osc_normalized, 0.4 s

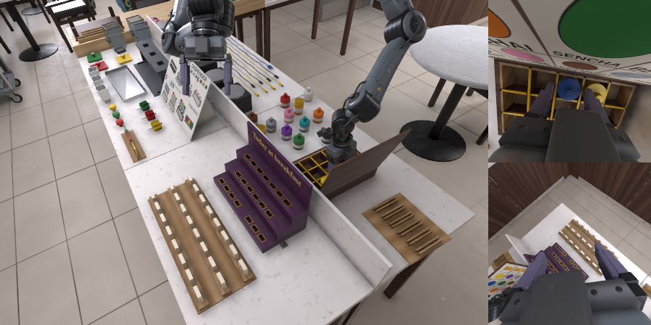R 571 -180 508, 65 0 -76, 0 -100 0, 94. L 455 231 82, 16 11 -98, 55 -83 0, 60. Base. Camera 1192 -8 922, -67 -10 -73, -8 99 -6

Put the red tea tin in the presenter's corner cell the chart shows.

[0.000, 0.000, 0.000, 0.000, 0.000, 0.000, -1.00, -0.297, -0.113, 0.147, -0.007, 0.017, -0.001, -0.40, 0.000, 0.000, 0.000]
